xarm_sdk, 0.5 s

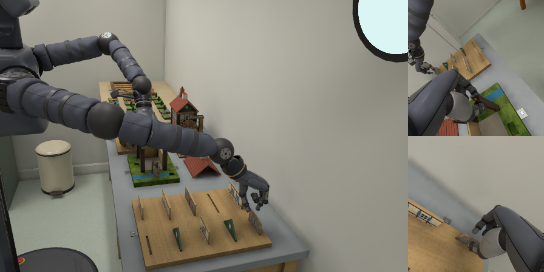R 684 -571 924, 3 -14 -99, 98 -17 5, 6, tips 15 32 124, 16 62 125, 7 44 74, -10 40 66, -22 39 59. L 441 -170 985, 0 -1 -100, 10 100 -1, 4, tips 16 -34 125, 16 -61 126, 6 -44 68, -10 -41 61, -22 -40 55. Base. Camera 184 -1264 1499, 39 84 -39, 92 -39 6
right.set_servo_cartesian([683.5, -571.4, 923.9, 176.8, 7.8, 79.9])
right.set_gripper_position(54)
right.move_thumb(15.1, 31.8, 124.4)
right.move_index(15.6, 62.3, 125.3)
right.move_middle(6.6, 43.5, 73.8)
right.move_ring(-9.5, 40.2, 66.1)
right.move_little(-21.6, 38.6, 59.2)
left.set_servo_cartesian([441.4, -170.2, 984.6, -179.4, 0.2, 174.3])
left.set_gripper_position(35)
left.move_thumb(15.8, -33.6, 124.5)
left.move_index(15.5, -60.6, 125.8)
left.move_middle(6.3, -44.4, 68.3)
left.move_ring(-9.8, -41.4, 60.7)
left.move_little(-21.7, -40.1, 55.4)
base.move(0.0, 0.0, 0.0)

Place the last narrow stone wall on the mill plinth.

right.set_servo_cartesian([683.0, -571.0, 907.7, 177.2, 7.7, 80.4])
right.set_gripper_position(0)
right.move_thumb(15.2, 40.6, 124.5)
right.move_index(16.7, 54.3, 125.4)
right.move_middle(6.6, 43.6, 74.0)
right.move_ring(-9.5, 40.3, 66.2)
right.move_little(-21.4, 38.6, 59.2)
left.set_servo_cartesian([442.8, -170.5, 972.7, -179.4, 0.1, 173.9])
left.set_gripper_position(0)
left.move_thumb(15.9, -37.7, 123.5)
left.move_index(16.6, -56.1, 124.6)
left.move_middle(6.3, -44.3, 68.0)
left.move_ring(-9.8, -41.6, 60.5)
left.move_little(-21.5, -40.1, 55.4)
base.move(-0.2, 0.0, 0.0)
